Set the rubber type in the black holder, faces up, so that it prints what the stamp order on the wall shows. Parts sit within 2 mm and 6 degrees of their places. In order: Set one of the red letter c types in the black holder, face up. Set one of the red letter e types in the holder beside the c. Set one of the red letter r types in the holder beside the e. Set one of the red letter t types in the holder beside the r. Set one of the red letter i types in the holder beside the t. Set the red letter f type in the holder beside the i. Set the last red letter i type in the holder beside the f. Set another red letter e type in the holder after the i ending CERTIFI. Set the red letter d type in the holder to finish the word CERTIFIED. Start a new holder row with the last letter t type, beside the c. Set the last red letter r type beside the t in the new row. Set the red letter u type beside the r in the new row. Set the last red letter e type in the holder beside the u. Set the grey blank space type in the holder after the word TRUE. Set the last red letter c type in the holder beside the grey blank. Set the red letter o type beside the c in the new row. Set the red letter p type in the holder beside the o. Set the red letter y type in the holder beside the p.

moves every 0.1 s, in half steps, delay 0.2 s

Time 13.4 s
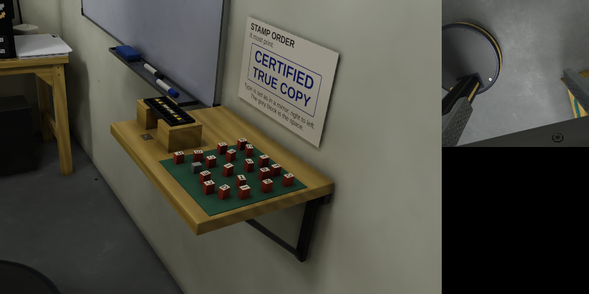C527 R423542370500600499548499412110e377466438

hold
B499498503
B498494510
R500500500 B495489519
B493483529
B491477538
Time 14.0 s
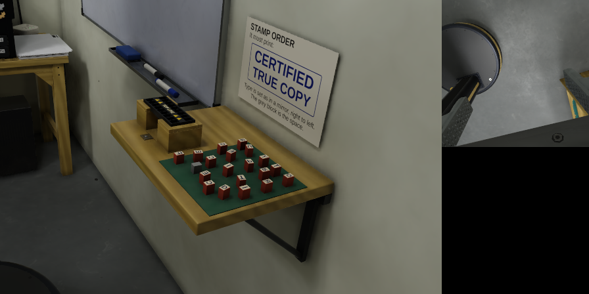C527 R424541370500600499549499413110e377466438

B490471546
B488466555
B486463562
B485460567
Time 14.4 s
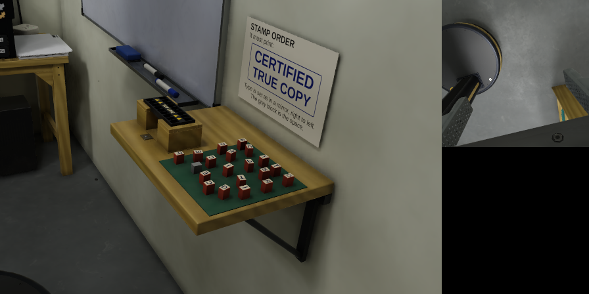C527 R437541369500600499560499420110e381466431

B485457572
B485454575
B484452578
B483451581
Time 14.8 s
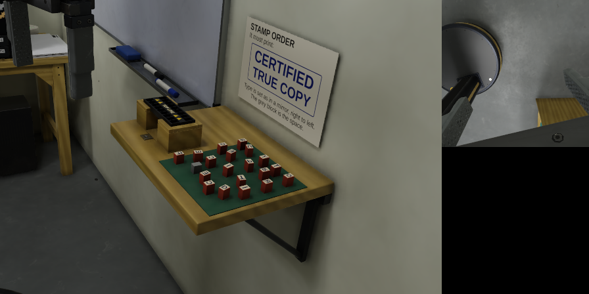C527 R458542371500600499576500435110e389466421

B483452580
B484452579
B484454575
B485456572
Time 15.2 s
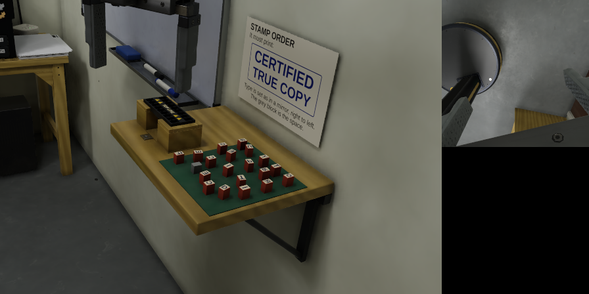C527 R481542379500600500589500455110e402466411

B486460566
B487463562
B488468554
B489473546
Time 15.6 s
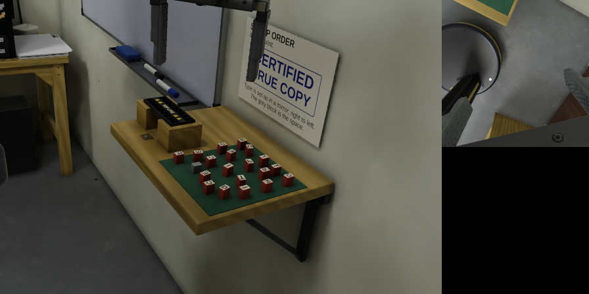C527 R499542391500600500597500475110e416466404

B491477538
B493482530
B495488520
B498494510
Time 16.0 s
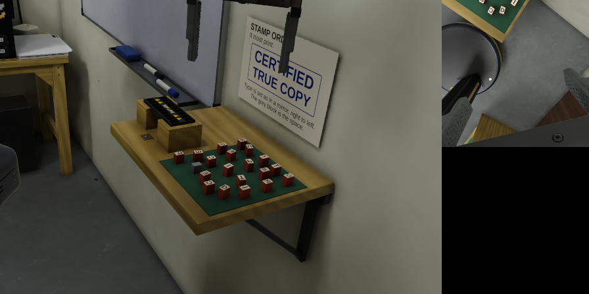C527 R508542400500600500599500488110e425466402

hold
hold
hold
hold
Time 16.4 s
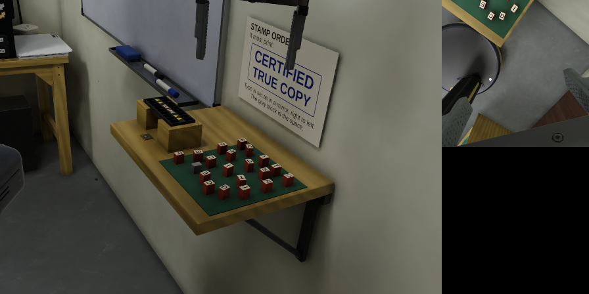C527 R510542402500600500600500491110e428466402

R499502502500498500460
R495514511500492500460
R491532525500484500460
R489554539500480500460
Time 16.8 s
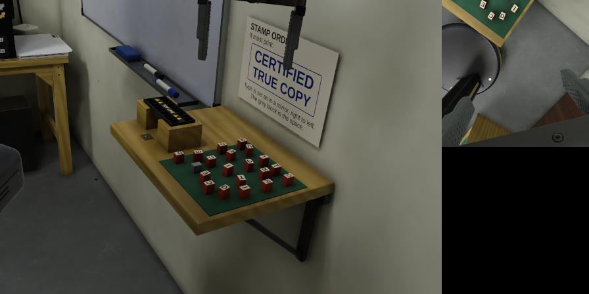C527 R510542402500600500600500493100e428466402

R488568547500478500460
R484576550500478500460
R484576550500480500460
R486578546500480500464
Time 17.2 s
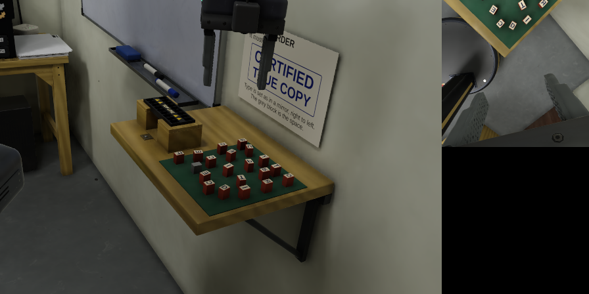C527 R508553409500600499600500506068e429467404

R487580543501480498500
R488582541501480498500
R488586536500480500500
R490586531500480500500
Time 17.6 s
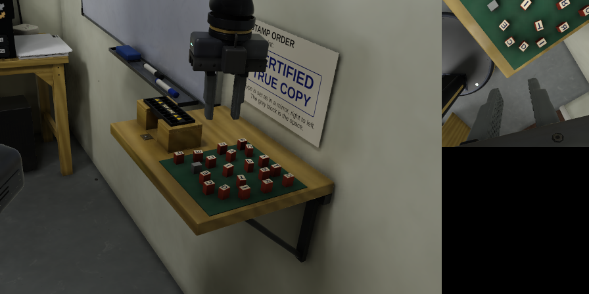C527 R505573421501600499597499524028e434469408

R491586525500478500500
R492580518502478501500
R496564509503480499500
R498546504501480498500
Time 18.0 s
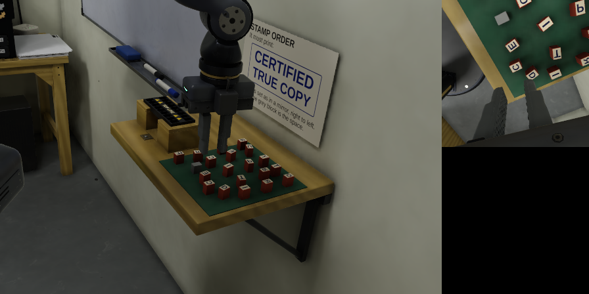C527 R503592427500600499592500539023e443475413

R499526502500482500500
R497512501500488500500
hold
R500498500
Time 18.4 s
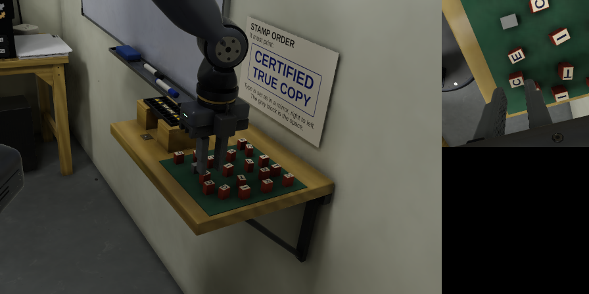C527 R503602428500600500585500552023e449479415

hold
R500502500
R501520498
R501538498
R501538498
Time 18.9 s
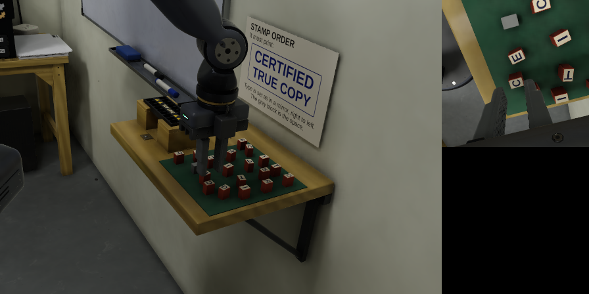C527 R503602428500600500585500553023e450480415

R500526500
R500512500
R500506500500500500477
R498502499
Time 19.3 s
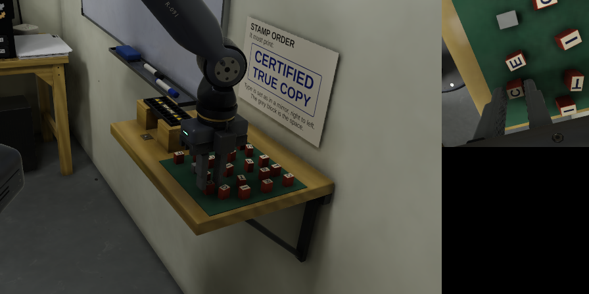C527 R504609428500600500585500553023e454484416

hold
hold
R498498499
R498486499
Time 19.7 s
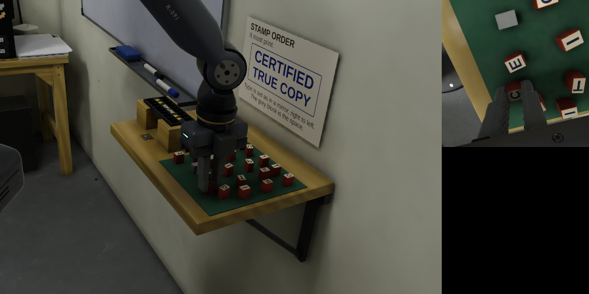C527 R504610428500600500585500553017e455484416

R499468502
R497444512
R492428527
R483428556
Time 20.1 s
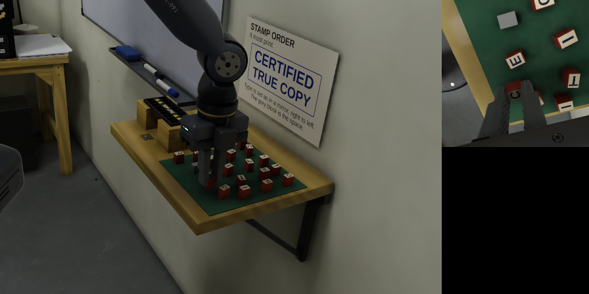C527 R504606428500600500585500552016e453482416

R476440581
R472456597
R470472605
R468488609
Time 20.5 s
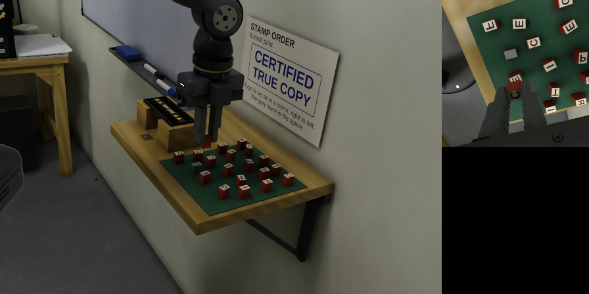C527 R500591442501600500585500552016e443476419

R469498607
R475502590
R479504570
R486504546
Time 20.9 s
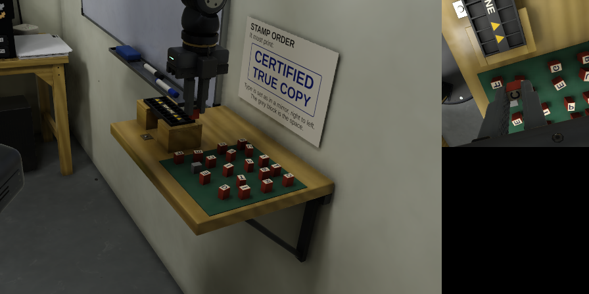C527 R494589463500600499585500552016e439476429

R492502527
R495500511
hold
hold
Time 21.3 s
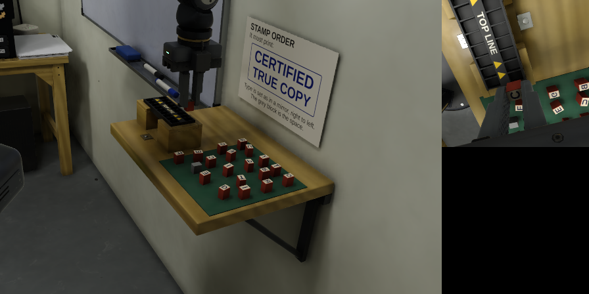C527 R491590475500600500585500552016e438478435

hold
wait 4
R500516500500498500500
R499534502
R499534502
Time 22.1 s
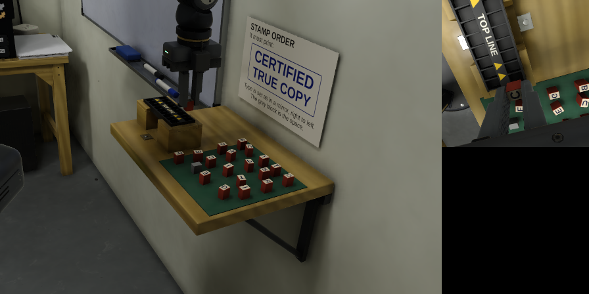C527 R491590475500600500585500553016e438478435

R499522502
R498514499
R498508499
R499504497
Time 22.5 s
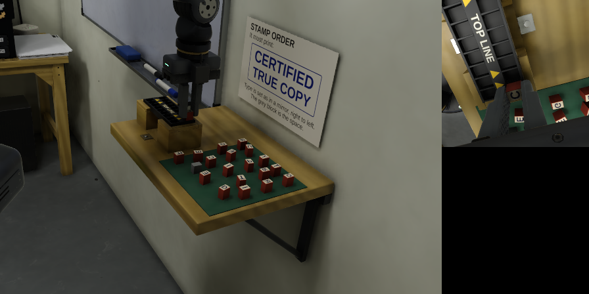C527 R491596476500600500585500553016e441481437

hold
hold
R498502499500500500510
R498502499500500500507
hold
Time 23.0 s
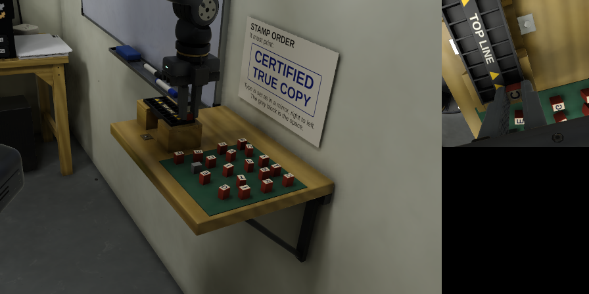C527 R491597476500600500585499553016e441482438

hold
R501490498
R501476498
R504464486500504500500
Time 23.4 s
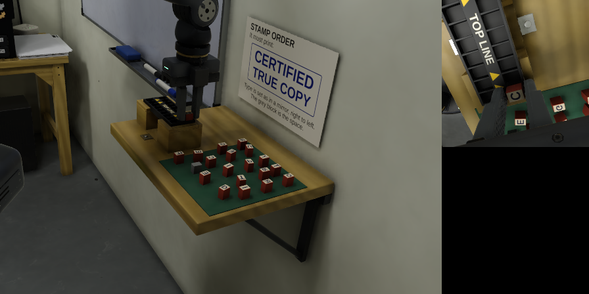C527 R491597475500600500585500553023e441482438

R512458464500510500500
R518476445500516500500
R523514436500518500500
R521544439498518499500
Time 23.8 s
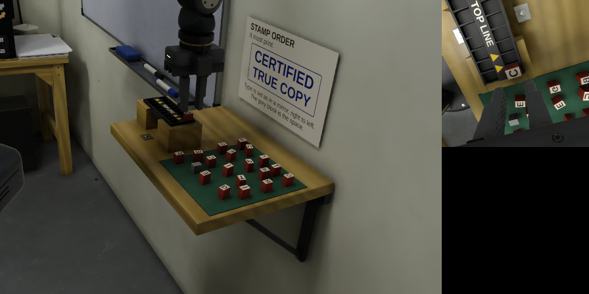C527 R492591472500600500587500550023e439478434

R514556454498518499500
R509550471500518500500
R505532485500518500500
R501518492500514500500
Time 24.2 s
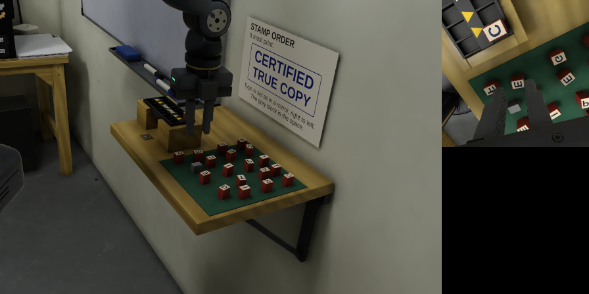C527 R497599459500600500593500536023e444480430

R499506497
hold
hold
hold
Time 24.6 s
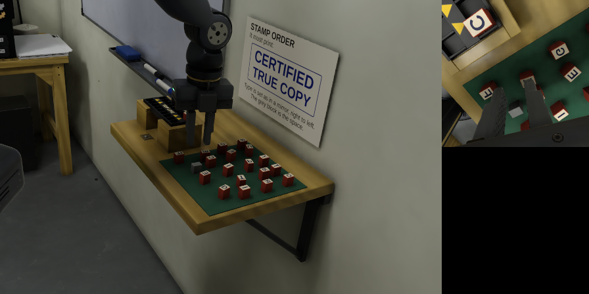C527 R497603457500600500596500529023e447482430

R510500502500498500500
R519500506500494500500
R521500507500492500500
R521498507500494500500
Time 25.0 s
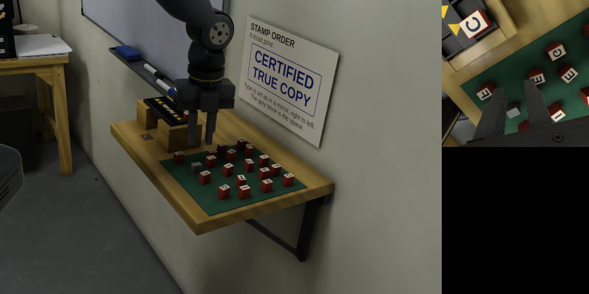C527 R498603458500600500596500529023e448483430

R522500505500494500500
R520500505501494498500
R512498503501496498500
hold
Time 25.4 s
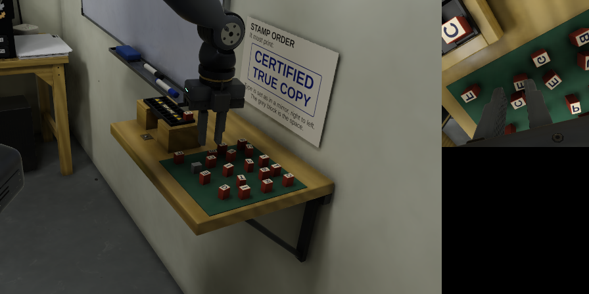C527 R504603459500600500594500535023e450485431

hold
R500516500
R500530500
R498532499
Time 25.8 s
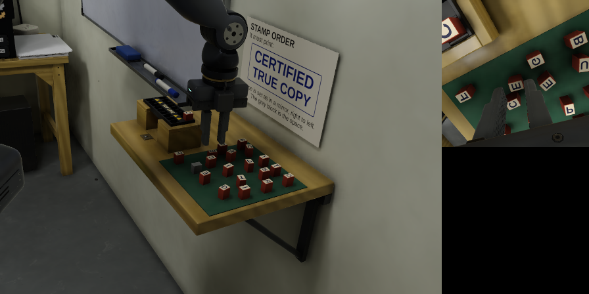C527 R505603460501600500593499536023e451486431

R498522499
R498514499
R500506500
hold
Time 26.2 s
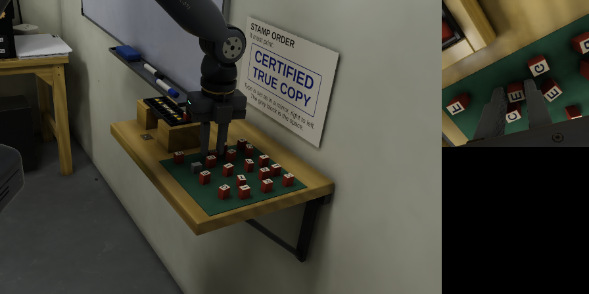C527 R505610460501600500593499536023e454489433

hold
R498498499500500500477
hold
hold
hold
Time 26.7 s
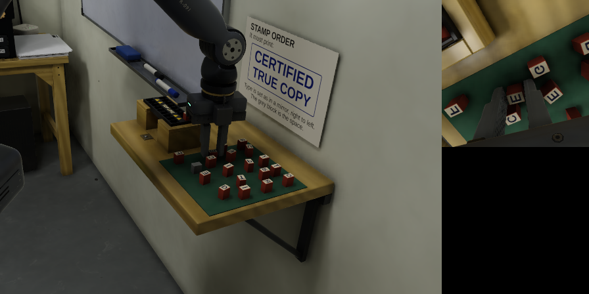C527 R505610460501600500593499536019e454490433

R498498499
R498486499
R497468501
R492450507500496500500
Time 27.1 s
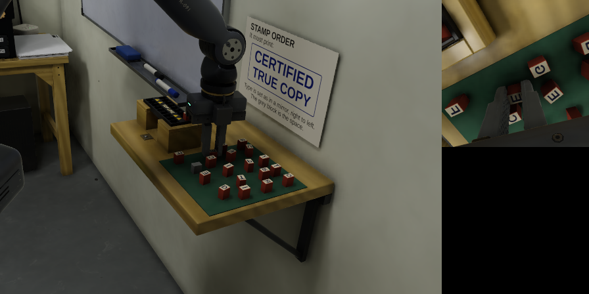C527 R505610460501600500593499536016e454489433

R486438516500492500500
R477438527500490500500
R469446534500490500500
R463456543500490500500
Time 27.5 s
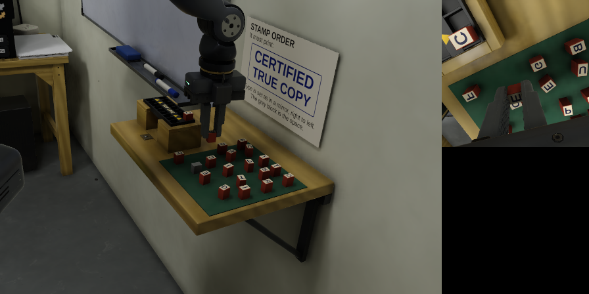C527 R503598462501600500592499540016e449484432

R458470549499490502500
R455484552499490502500
R458494549500490500500
R468502536500490500500
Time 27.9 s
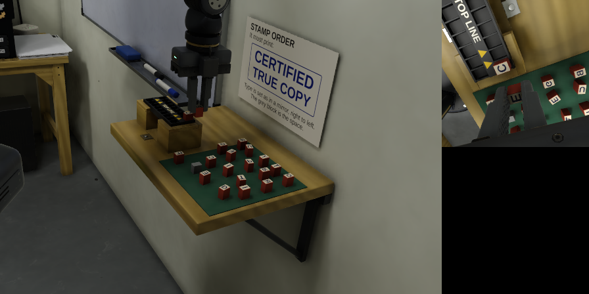C527 R494590472500600500588500547016e441480434

R480506520502492501500
R490504508
R497500503500498500500
hold
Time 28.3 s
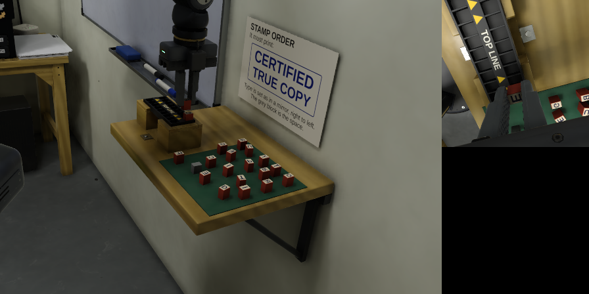C527 R488591479500600500585500552016e438479437

hold
R499512497
R501524498
R500524500
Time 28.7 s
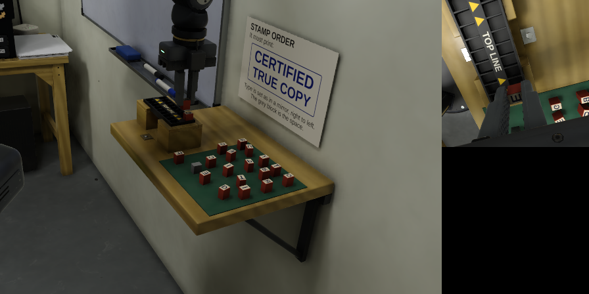C527 R488591480500600500585500553016e438479438

R500518500
R498514499
R498510499
hold
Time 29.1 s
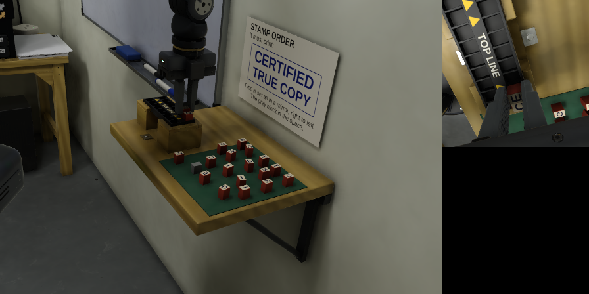C527 R488596480500600500585500553016e440481439

hold
hold
R501500498500500500510
R501500498500500500507
hold
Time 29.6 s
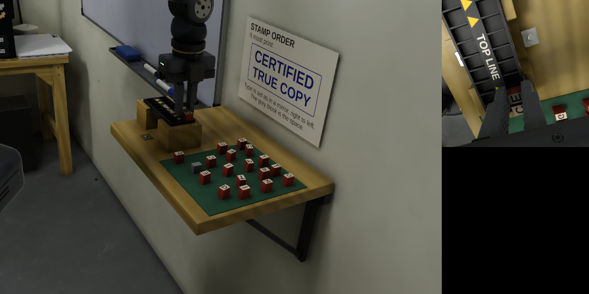C527 R488597480500600500585500553016e440482440

R498498499
R498490499
R498478499
R509464491
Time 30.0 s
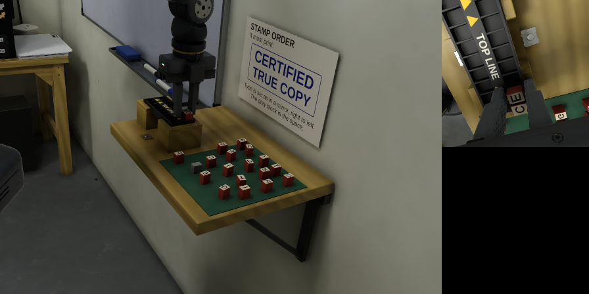C527 R488597479500600500585500553023e440482440

R526454472
R544464452
R561490433
R569514426
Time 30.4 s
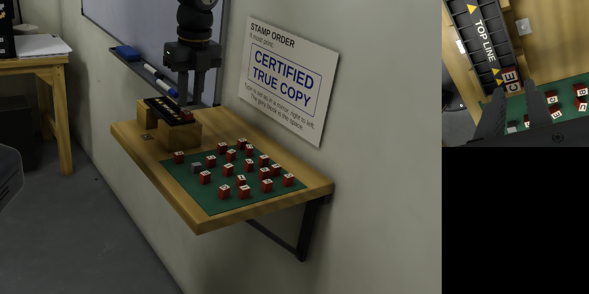C527 R492589475501600500585500553023e439479436

R570524424
R570528424
R570532422501500498500
R569534426
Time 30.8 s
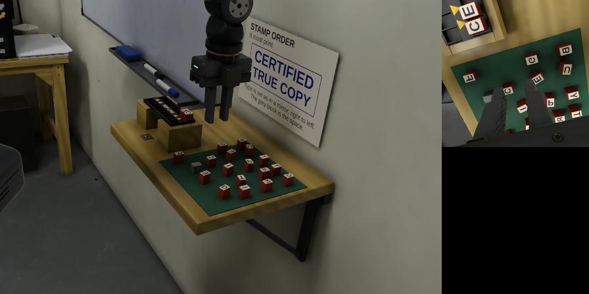C527 R507592459500600500585500553023e446482430

R569534426
R564530430
R551524442
R537516457
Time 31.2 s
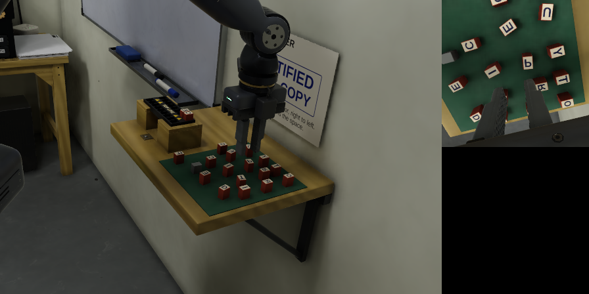C527 R523600443500600500585500553023e458489423

R523508473
R510504487
R503500497
R500500500
